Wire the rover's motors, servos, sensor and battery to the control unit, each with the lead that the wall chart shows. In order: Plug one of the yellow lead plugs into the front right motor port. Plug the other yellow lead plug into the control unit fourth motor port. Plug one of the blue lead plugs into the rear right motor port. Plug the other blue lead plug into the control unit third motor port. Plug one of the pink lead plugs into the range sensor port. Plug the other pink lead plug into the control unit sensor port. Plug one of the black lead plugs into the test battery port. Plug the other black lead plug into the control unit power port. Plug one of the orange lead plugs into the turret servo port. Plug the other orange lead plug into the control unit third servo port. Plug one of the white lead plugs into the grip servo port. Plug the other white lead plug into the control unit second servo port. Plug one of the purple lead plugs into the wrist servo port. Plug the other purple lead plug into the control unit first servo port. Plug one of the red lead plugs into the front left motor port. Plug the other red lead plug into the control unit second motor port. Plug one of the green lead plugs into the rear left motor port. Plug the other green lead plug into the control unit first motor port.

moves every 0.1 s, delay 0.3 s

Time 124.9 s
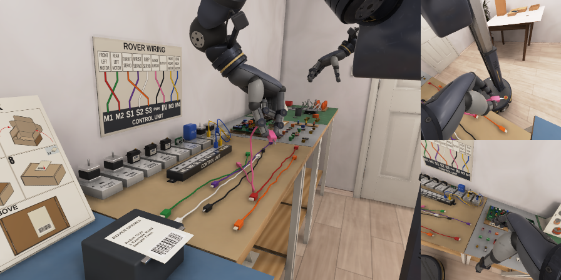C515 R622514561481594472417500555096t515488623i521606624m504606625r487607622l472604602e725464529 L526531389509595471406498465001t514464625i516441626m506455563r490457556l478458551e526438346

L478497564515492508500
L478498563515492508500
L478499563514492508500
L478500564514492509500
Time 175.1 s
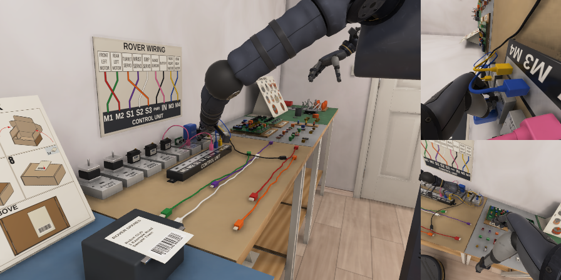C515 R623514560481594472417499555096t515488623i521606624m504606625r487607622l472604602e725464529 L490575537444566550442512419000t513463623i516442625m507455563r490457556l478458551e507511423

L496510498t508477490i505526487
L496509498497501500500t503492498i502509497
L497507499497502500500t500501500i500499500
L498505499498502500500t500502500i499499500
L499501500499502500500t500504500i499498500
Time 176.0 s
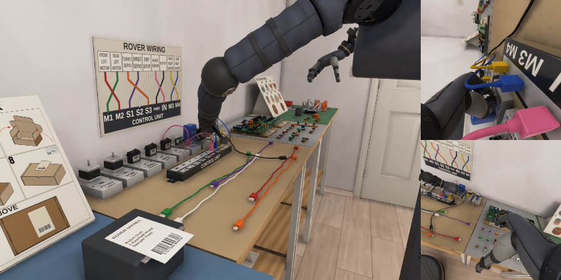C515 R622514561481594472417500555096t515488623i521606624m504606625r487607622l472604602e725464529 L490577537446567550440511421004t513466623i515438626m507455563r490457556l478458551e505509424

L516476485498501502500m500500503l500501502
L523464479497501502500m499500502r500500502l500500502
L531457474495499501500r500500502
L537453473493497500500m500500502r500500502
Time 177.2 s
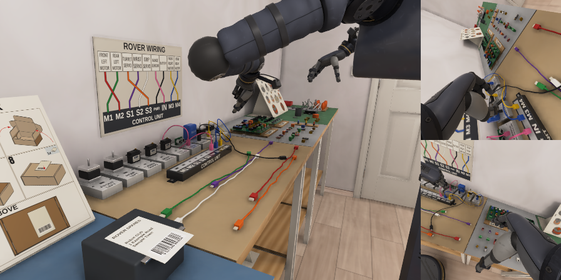C515 R622514561481594472417500555096t515488623i521606624m504606625r487607622l472604602e725464529 L532540512464592516466503406015t514474624i515431626m506457573r490459566l479461559e499500414

L547539481496482476500
L542543483497484478500
L533545487498487483500
L523544491499491489500
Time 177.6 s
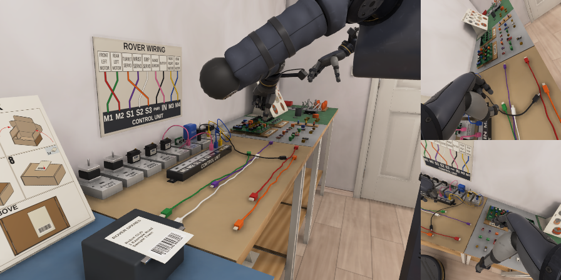C515 R622514561481594472417500555096t515488623i521606624m504606625r487607622l472604602e725464529 L553549505495600503492502400015t514474624i515431626m506457574r490460566l479461559e505510415

L512537495500496494500
L504528498e506506494
L500515499e502501498
hold
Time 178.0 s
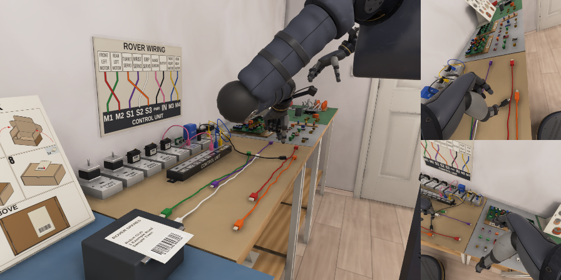C515 R622514561481594472417500555096t515488623i521606624m504606625r487607622l472604602e725464529 L566568499516599501509499400015t514474624i515431626m506457574r490460566l479461559e515522408

L500500500
hold
hold
hold
hold
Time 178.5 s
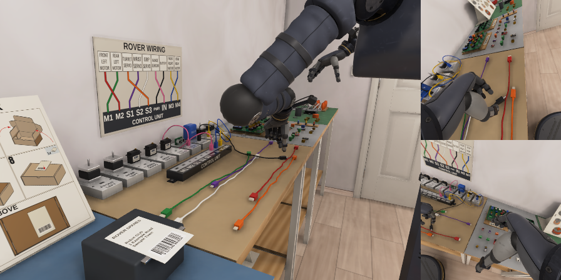C515 R622514561481594472417500555096t515488623i521606624m504606625r487607622l472604602e725464529 L567573499517599501509500400015t514474624i515431626m506457574r490460566l479461559e516523406

hold
L499500500
L499500501
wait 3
L499502500501498493500
L498505500502496485500
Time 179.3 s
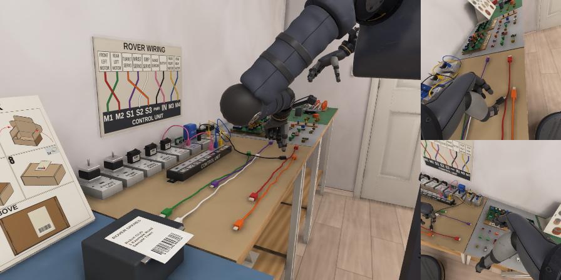C515 R622514561481594472417500555096t515488623i521606624m504606625r487607622l472604602e725464529 L566573499517599501509500400015t514474624i515431626m506457574r490460566l479461559e516523406

L496508500503495479500
L495510500504495477500
L496512500504495478500
L497513501503495480500
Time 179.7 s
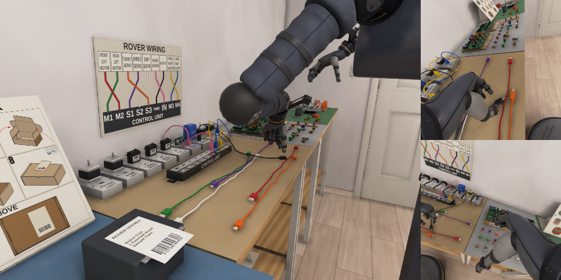C515 R622514561481594472417500555096t515488623i521606624m504606625r487607622l472604602e725464529 L567574500531595504512500401015t514474624i515431626m506457574r490460566l479461559e516523404

L498515501502496486500
L499516501502497492500
L500511500501498496500
hold
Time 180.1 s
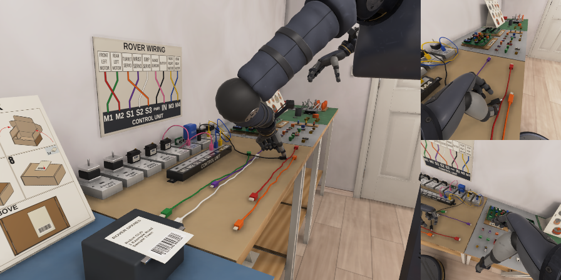C515 R622514561481594472417500555096t515488623i521606624m504606625r487607622l472604602e725464529 L566580500559580512520500402015t514474624i515431626m506457574r490460566l479461559e513520399

hold
hold
Lt501501501
L501500500
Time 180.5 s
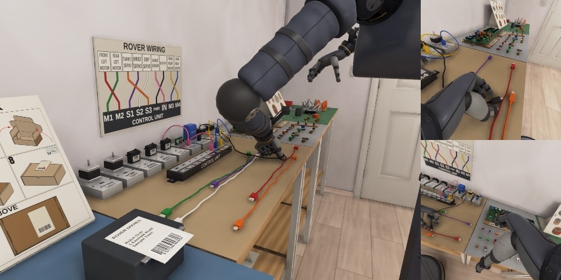C515 R622514561481594472417500555096t515488623i521606624m504606625r487607622l472604602e725464529 L566583500561578514522500402015t515474624i515431626m506457574r490460566l479461559e514520399

L501501499
hold
Lt499500500
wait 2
Lt499495500i500506500
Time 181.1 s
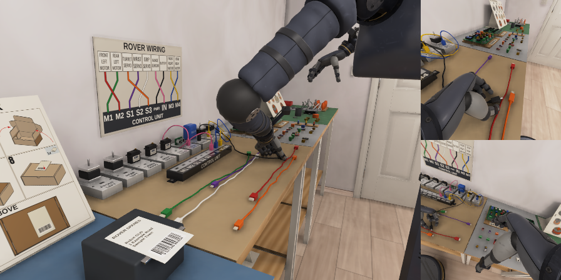C515 R622514561481594472417500555096t515488623i521606624m504606625r487607622l472604602e725464529 L566583500561578514522500402016t516475625i515431626m506457574r490460566l479461559e514520399

hold
Lt499494500i500507500
Lt499495500i500507500
Lt499494500i501507500
Lt499494500i501507500
Lt499498499
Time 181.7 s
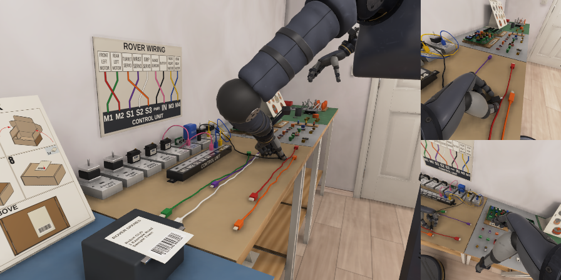C515 R622514561481594472417500555096t515488623i521606624m504606625r487607622l472604602e725464529 L566583500561578514522500402006t516469625i515439626m506457574r490460566l479461559e514520399

Lt499493497i501508497m500500499r500500499
Lt500488496i502513495m500500497r500500497l500500497
Lt501484495i503515494
Lm500500497r500500497
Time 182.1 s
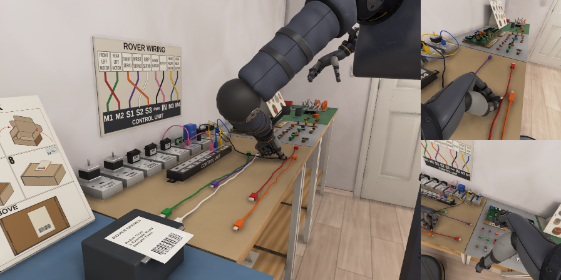C515 R622514561481594472417500555096t515488623i521606624m504606625r487607622l472604602e725464529 L566583500561578513522500402002t516467625i516443626m506457574r490460566l479461559e514520399

Lt500484495m500500497r500500497l501499498
Lm500500497r500500497l501499498
hold
Lt501484495i501515494m500500497r500500497l500500498
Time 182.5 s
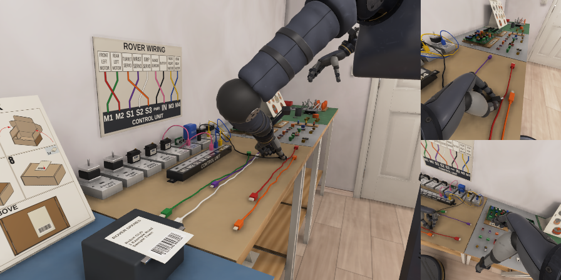C515 R622514561481594472417500555096t515488623i521606624m504606625r487607622l472604602e725464529 L566583500561578513522500402001t516466625i517444626m506457570r490460562l479460556e514520399

hold
L500500501m500500497r500499497l500500498
hold
L500496500t501486496i502512496m500499497l500499498
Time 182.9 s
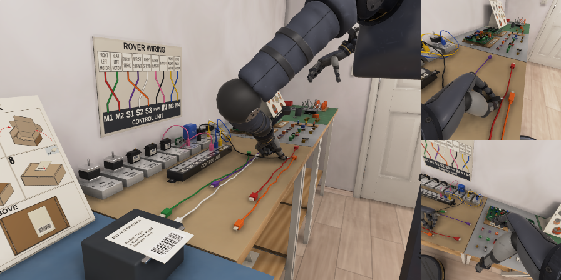C515 R622514561481594472417500555096t515488623i521606624m504606625r487607622l472604602e725464529 L566583500561578513522500402001t516466625i516444626m506456566r490460559l479460553e514520399

L500490500t500491497i501508497r499499499
L500483500t500492498i501507498m500499499r499498500
L500477500m500500501l500500501
L501478500t501492498
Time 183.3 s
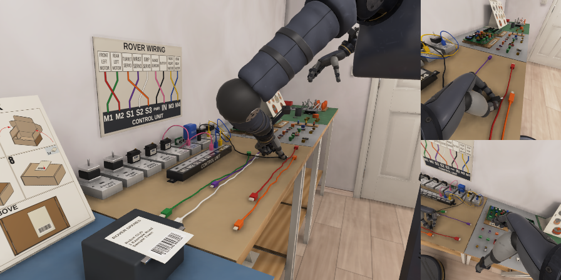C515 R622514561481594472417500555096t515488623i521606624m504606625r487607622l472604602e725464529 L566582500561578513522500402002t516466625i516443626m506456564r490459557l478459552e514520399

Lr500500501
hold
L500500500
hold
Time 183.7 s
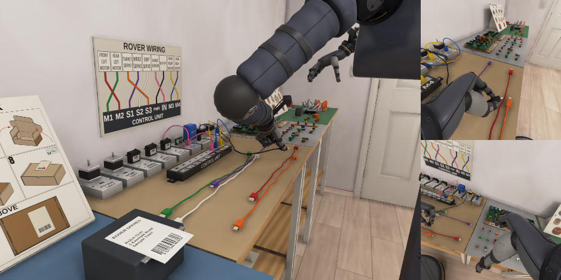C515 R622514561481594472417500555096t515488623i521606624m504606625r487607622l472604602e725464529 L566573500561578514522500402002t516466625i516442626m506455564r490457557l478459552e513519397

L500493500
L500482500
L493469499500503504500e486484501
L482460499500507512500e478474505
L471456499500512520500t501491497i501510496
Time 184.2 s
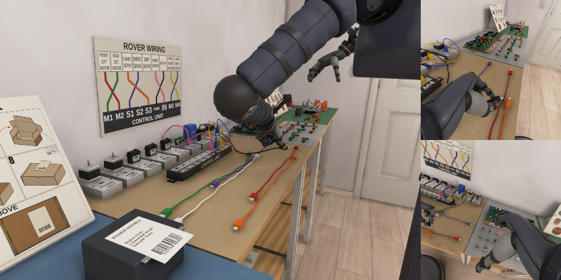C515 R622514561481594472417500555096t515488623i521606624m504606625r487607622l472604602e725464529 L567572500561578513522500402002t516466625i516442626m506455564r490458558l478459552e512518397

L463457498500515527500t502490497i502511496r500500499
L458461497500517530500t502488496i502512495m500500499l500500499
L456466497501517531500t501486496i502513495r500499498
L456472496503517532500t501485495i502514495
